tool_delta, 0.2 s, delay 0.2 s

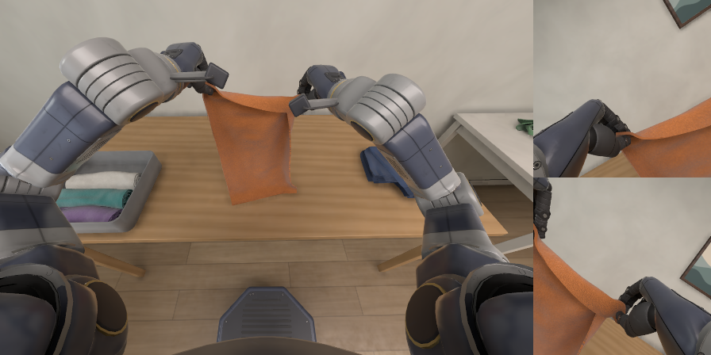R 92 232 422, -18 81 56, -10 -58 81, 1, tips 14 44 122, 22 59 125, 5 59 125, -13 54 122, -28 56 109. L -134 193 419, 10 81 58, 1 58 -81, 0, tips 16 -39 125, 22 -50 126, 4 -51 127, -13 -47 122, -27 -49 109. Base. Head 0 52. Camera 1425, 0 79 62, 100 0 0

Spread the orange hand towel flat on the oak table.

R496508528500499502499t504520491i499487495m500492497r500500500l500500500 L496492528500500500500t503471487i497519492m501511494r500500500l500500500 B500500500 E501500
